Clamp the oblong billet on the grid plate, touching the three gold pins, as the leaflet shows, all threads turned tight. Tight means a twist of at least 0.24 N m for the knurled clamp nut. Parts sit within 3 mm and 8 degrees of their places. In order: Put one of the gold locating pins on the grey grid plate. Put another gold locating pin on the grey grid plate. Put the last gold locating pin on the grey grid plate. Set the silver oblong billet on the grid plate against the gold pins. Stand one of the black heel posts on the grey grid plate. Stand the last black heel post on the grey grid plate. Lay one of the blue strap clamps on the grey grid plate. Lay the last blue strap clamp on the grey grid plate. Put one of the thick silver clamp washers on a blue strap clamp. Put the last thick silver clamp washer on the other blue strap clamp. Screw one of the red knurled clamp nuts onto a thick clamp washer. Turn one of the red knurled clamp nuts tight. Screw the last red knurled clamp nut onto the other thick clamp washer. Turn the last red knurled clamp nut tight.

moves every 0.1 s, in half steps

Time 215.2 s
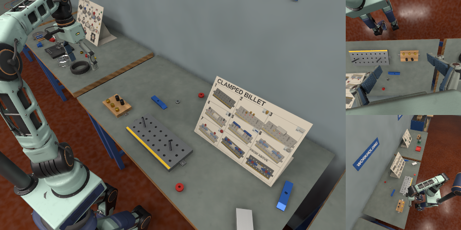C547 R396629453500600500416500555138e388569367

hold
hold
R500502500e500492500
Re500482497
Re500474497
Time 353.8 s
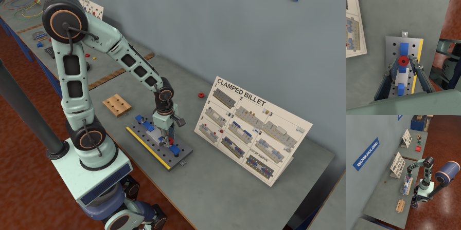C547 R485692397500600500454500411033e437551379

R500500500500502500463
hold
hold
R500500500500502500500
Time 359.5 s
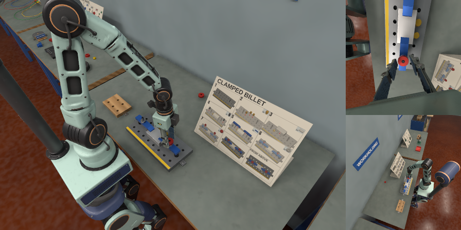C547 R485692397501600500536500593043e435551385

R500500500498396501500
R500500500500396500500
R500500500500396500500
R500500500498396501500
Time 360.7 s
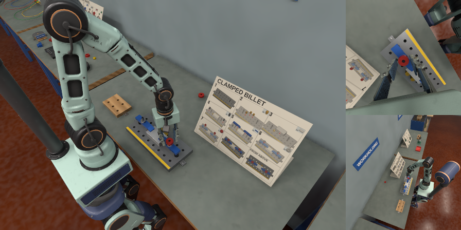C547 R485692397500600500409500458043e437551380

R500500500500398500500
R500500500500430500500
R500500500500472500500
hold
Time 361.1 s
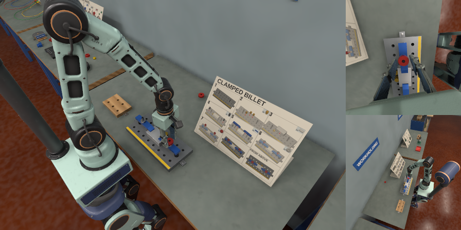C547 R485692397500600500442500419043e437551379

R500500500500500500460
R500500500500500500460
R500500500500500500460
R500500500500502500466
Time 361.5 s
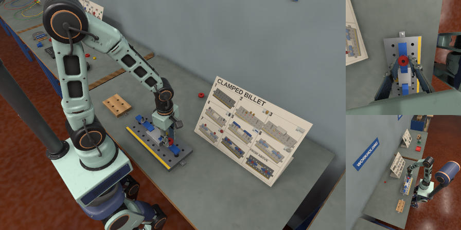C547 R485692397500600500442500418033e437551379

hold
hold
R500500500500502500500
R500500500500536500500
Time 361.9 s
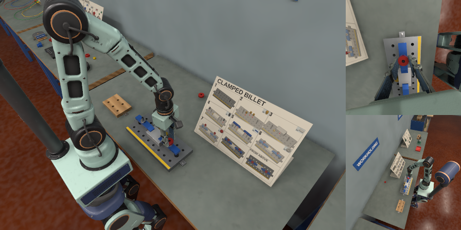C547 R485692397500600500441500419033e437551379

R500500500500580500500
R500500500499602498500e495500513
R500500500500606500500
R500500500500608500500
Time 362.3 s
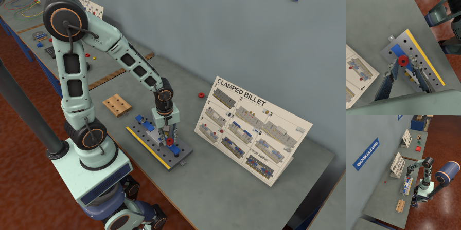C547 R485692397500600500403500475033e437551381

R500500500500608500500
R500500500500608500500
R500500500499608498500
R500500500499608498500
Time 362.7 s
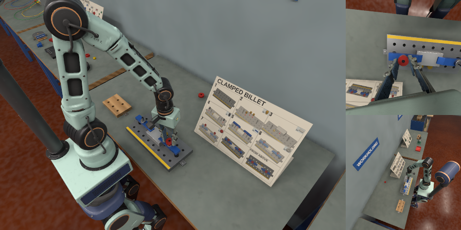C547 R485692397500600500415500553033e436551382

R500500500499608498500
R500500500499608498500
R500500500499608498500
R500500500499608498500
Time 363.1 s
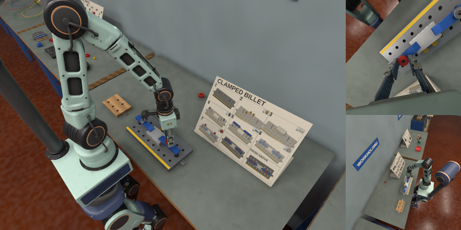C547 R485692397500600500481500598033e436551384

R500500500499608498500
R500500500499608498500
R500500500499606498500e491504519
R500500500500608500500
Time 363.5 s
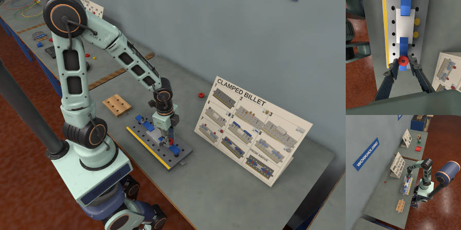C547 R485692397500600500558500582033e434551387

R500500500500608500500
R500500500500610500500
R500500500499608498500
R500500500499608498500
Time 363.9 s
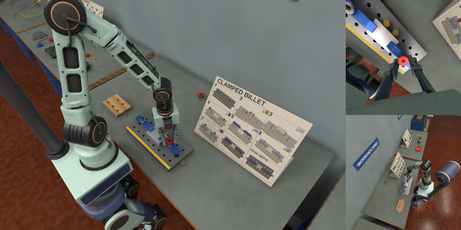C547 R485693397500600500599500513033e433552391

R500500500502606499500e487508537
R500500500500608497500
R501500502499608498500
R501500502499608498500
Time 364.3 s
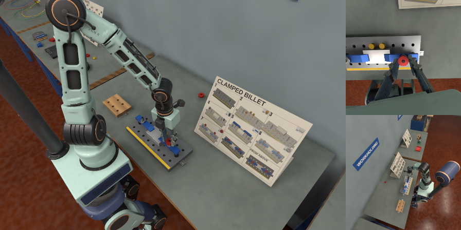C547 R485693397500600500584500445033e430554400

R503500500499608498500
R502500499499606498500
R502500499499604498500
R503500500499570498500
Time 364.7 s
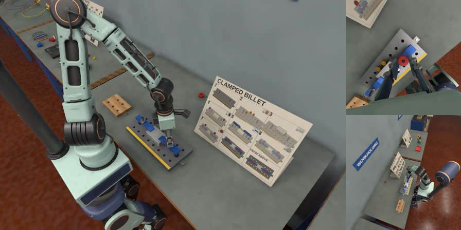C547 R485693397500600500508500400033e426560412

R503500500500526500500
R503500500500504500500
hold
R500500500500500500500
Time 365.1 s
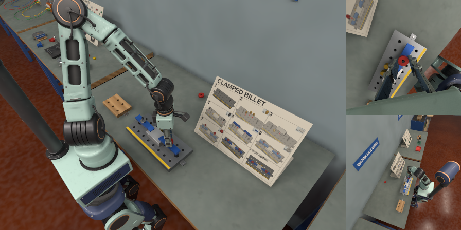C547 R485693397500600500496500400033e425561414

hold
hold
hold
R500500500500498500510
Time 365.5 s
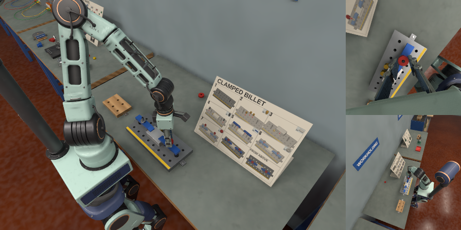C547 R485693397500600500495500400033e425561414

hold
hold
hold
hold
R500500500500472500500
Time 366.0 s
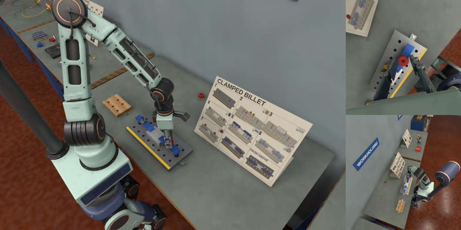C547 R485693397500600500496500400043e425561414

R502500499498428501500
R502500499498400501500
R500500500500394500500
R500500500500394500500
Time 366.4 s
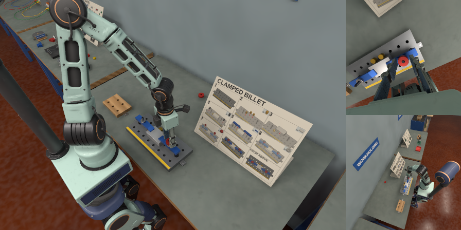C547 R485693397500600500558500418043e429556405

R500500500500394500500
R500500500500394500500
R499498498500394500500
R500498500500394500500
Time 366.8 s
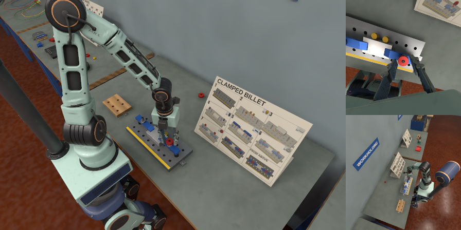C547 R485693397501600500599499485043e432553394

R500500500498394501500
R500500500498394501500
R500500500501394502500
R500500500501394502500
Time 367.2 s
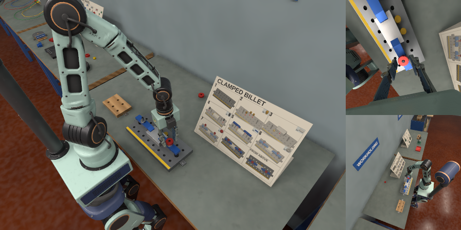C547 R485693397500600500580500561043e434552389

R500500500500392500500
R500500500500394500500
R500500500498394501500
R500500500498394501500
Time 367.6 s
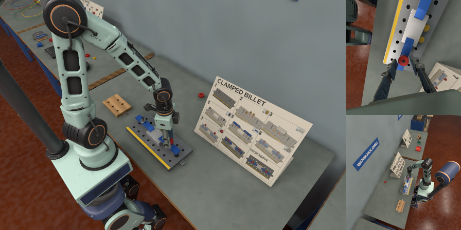C547 R485693397501600500511500599043e435551385

R500500500500394500500
R500500500500394500500
R500500500498394501500
R501500502498394501500
